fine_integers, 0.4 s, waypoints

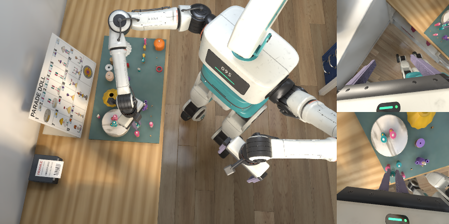R 472 -173 105, -3 11 -99, -97 -23 0, 18. L 357 258 403, 0 0 -100, 0 -100 0, 128. Base. Camera 663 206 1436, -24 -23 -94, -73 69 2
47243,-17328,10523,-24043,19053,1364,1759,35702,25783,40341,31413,-6,-1,12800,0,0,0

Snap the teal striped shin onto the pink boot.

50677,-26072,13023,-24070,19101,1213,0,35692,25783,40316,31418,-5,1,12800,-9,4,0
